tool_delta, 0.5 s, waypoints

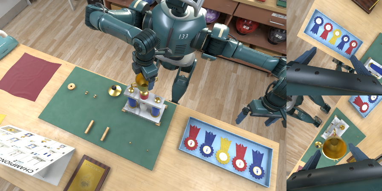R 8 611 384, 0 100 0, 48 0 -88, 90. L 456 689 223, -2 98 -21, -100 -1 7, 110. Base. Camera 984, 1 90 45, 100 -1 0

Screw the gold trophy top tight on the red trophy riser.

R500500512500500478477 L500500500 B500500500
